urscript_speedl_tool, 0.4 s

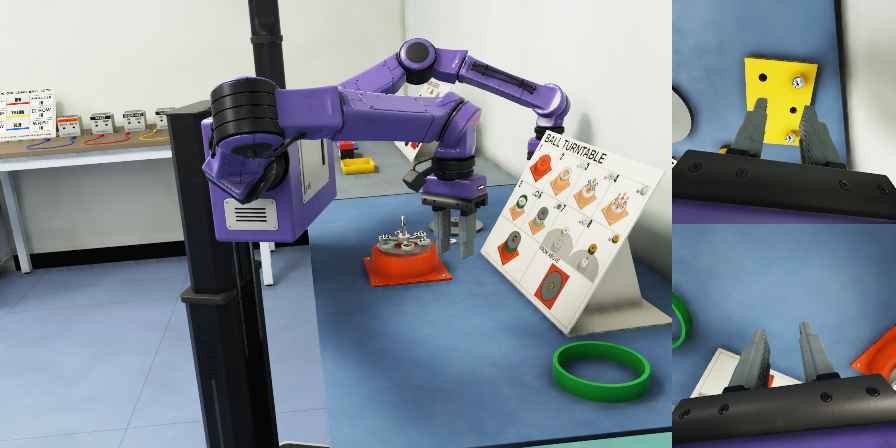R 171 373 1032, 0 100 0, -74 0 67, 34. L 493 436 1589, -2 100 -1, 93 1 -37, 36. Base. Camera 1385, -2 30 96, 100 7 0

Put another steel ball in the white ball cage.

speedl(in_tool([0.000, 0.000, 0.000, 0.00, 0.00, 0.00]), a=5) # right
rq_move(162) # right
speedl(in_tool([0.022, 0.018, 0.060, -0.01, 0.01, -0.04]), a=5) # left
rq_move(170) # left
set_base([0.000, 0.000, 0.000])
